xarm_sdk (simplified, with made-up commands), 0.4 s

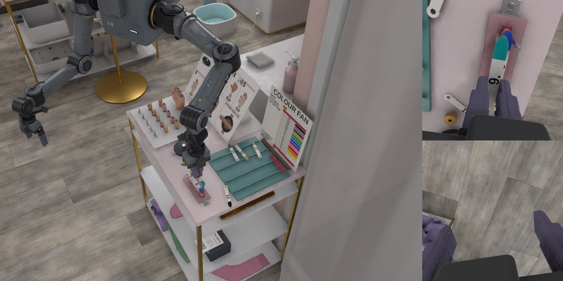R 525 -261 696, 0 0 -100, 0 -100 0, 94. L 437 593 867, 0 0 -100, 87 -50 0, 13. Base. Camera 1297 1164 2097, -60 -36 -71, -51 86 0
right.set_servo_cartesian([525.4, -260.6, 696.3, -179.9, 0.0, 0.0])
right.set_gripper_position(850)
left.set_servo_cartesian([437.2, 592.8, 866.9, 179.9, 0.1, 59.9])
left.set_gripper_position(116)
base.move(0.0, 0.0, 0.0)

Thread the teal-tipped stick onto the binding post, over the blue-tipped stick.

right.set_servo_cartesian([525.9, -260.8, 696.6, -179.9, 0.0, 0.0])
left.set_servo_cartesian([445.1, 588.3, 860.3, 180.0, 0.0, 59.9])
left.set_gripper_position(2)
